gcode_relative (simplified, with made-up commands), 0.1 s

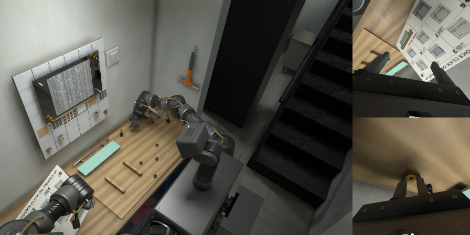R 695 -397 29, 23 20 -95, -67 74 0, 25. L 467 239 267, 41 -12 -91, 78 55 28, 110. Base. Camera -57 506 1315, 31 -64 -70, -84 -54 12

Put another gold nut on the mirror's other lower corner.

T1 G91 G1 X0.0 Y0.0 Z0.0 A0.0 B0.0 C0.0 S15.7
